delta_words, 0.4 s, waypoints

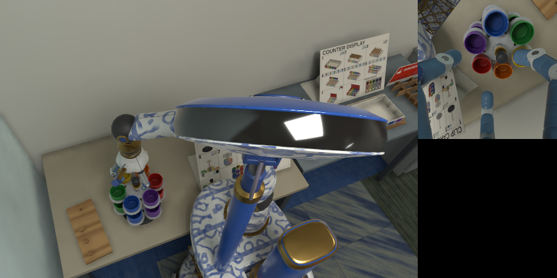R -161 959 520, -1 100 0, -64 0 77, 70, tips 0 -43 146, 37 21 146, -37 21 146. Base. Camera 1298, 6 82 57, 100 -7 0

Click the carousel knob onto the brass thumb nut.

done
